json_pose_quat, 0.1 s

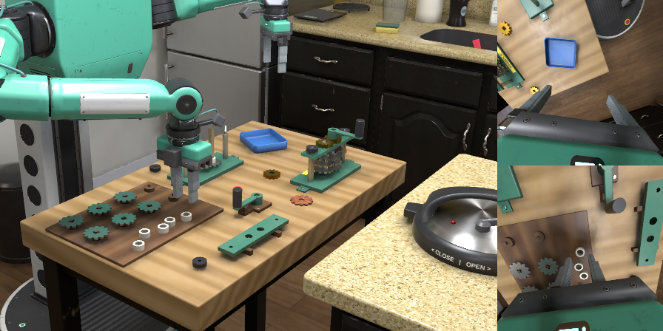R 605 -227 67, 1 1 -100, 100 1 1, 31. L 436 329 203, 1 -1 -100, -82 58 -2, 110. Base. Camera 1488 -1198 699, -55 74 -40, 80 60 1
{"right": {"position": [0.605, -0.227, 0.067], "rotation": [0.000, 0.705, 0.709, 0.006], "gripper": 0.031}, "left": {"position": [0.436, 0.329, 0.203], "rotation": [0.004, -0.461, 0.887, -0.007], "gripper": 0.110}, "base": [0.000, 0.000, 0.000]}

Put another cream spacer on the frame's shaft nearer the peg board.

{"right": {"position": [0.606, -0.226, 0.060]}}
